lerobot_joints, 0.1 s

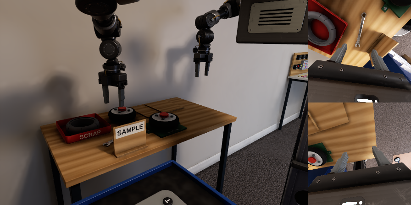R joints 95 44 -116 118 -68 -7 -3, 440 -300 1066, 0 0 -100, -26 -96 0, 70. L joints 81 32 -102 83 -72 -6 57, 553 269 1011, 0 0 -100, -99 -10 0, 70. Torso joints 945. Base. Camera -46 770 1255, 59 -75 -30, -79 -62 1
{"right_j1.pos": 94.7, "right_j2.pos": 43.6, "right_j3.pos": -115.9, "right_j4.pos": 117.7, "right_j5.pos": -68.2, "right_j6.pos": -7.3, "right_j7.pos": -2.9, "right_grip.pos": 64, "left_j1.pos": 81.0, "left_j2.pos": 31.6, "left_j3.pos": -102.5, "left_j4.pos": 83.3, "left_j5.pos": -71.9, "left_j6.pos": -5.5, "left_j7.pos": 57.4, "left_grip.pos": 64, "t1.pos": 945.3, "forward.pos": 0.0, "left.pos": 0.0, "turn_left.pos": 0.0}

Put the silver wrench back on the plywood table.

{"done": true}
